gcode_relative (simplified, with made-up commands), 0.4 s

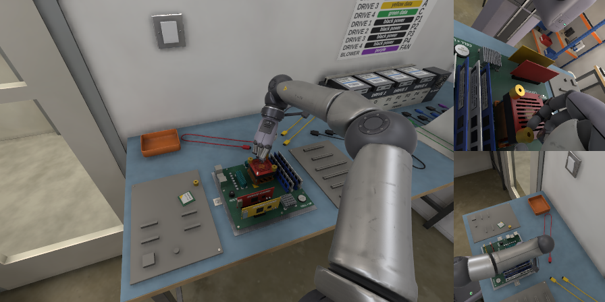R 444 -360 58, 0 -1 -100, -51 86 -1, 11, tips 14 23 90, 14 56 92, 5 36 62, -9 34 55. Base. Head -30 42. Camera 124 -44 477, 64 -37 -67, -50 -87 0

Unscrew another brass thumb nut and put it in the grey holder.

G91 G1 X-0.2 Y-1.5 Z-0.4 A-0.4 B0.1 C-48.2 S10.6
